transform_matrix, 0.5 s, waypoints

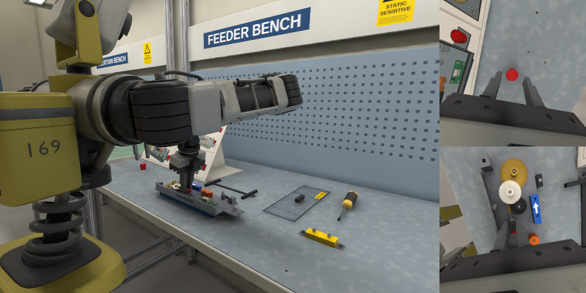R 352 8 54, 9 19 -98, 99 -15 6, 15. L 523 437 62, -3 -17 -98, -99 15 0, 45. Base. Camera -221 -506 343, 82 54 -20, 55 -83 0
right matrix: 0.134 0.987 0.089 0.352 0.971 -0.148 0.187 0.008 0.197 0.062 -0.978 0.054; gripper: 0.015
left matrix: -0.142 -0.989 -0.028 0.523 -0.975 0.145 -0.171 0.437 0.173 0.003 -0.985 0.062; gripper: 0.045
base: 0.000 0.000 0.000

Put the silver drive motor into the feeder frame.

right matrix: 0.119 0.984 0.133 0.349 0.968 -0.145 0.204 0.007 0.220 0.105 -0.970 0.048; gripper: 0.000
